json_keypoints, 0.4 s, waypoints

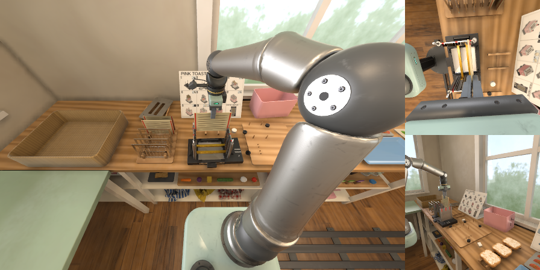R 472 101 1066, 0 2 -100, 100 3 0, 2. Base. Camera 9 150 1481, 64 0 -77, 0 -100 0
{"arm": {"points": [472.0, 98.3, 1186.2, 460.5, 100.4, 1066.2, 482.7, 101.0, 1066.2]}, "base": [0.0, 0.0, 0.000]}

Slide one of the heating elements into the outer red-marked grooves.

{"arm": {"points": [472.1, 99.0, 1131.8, 461.7, 101.2, 1011.9, 481.7, 101.8, 1011.8]}, "base": [0.0, 0.2, 0.000]}
